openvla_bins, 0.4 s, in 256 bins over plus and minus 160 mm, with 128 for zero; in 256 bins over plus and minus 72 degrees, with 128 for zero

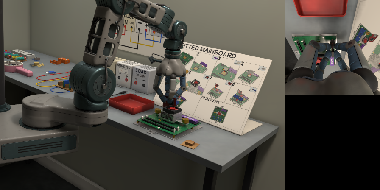R 102 12 1336, -5 95 30, 100 2 10, 15, tips 0 -19 157, 20 0 157, 0 16 157, -15 0 157. Base. Camera 469, 9 -95 -29

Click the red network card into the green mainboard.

126 132 131 124 128 125 0 128 129 127 127 128 126 128 126 126 130 128 126 128 128 128
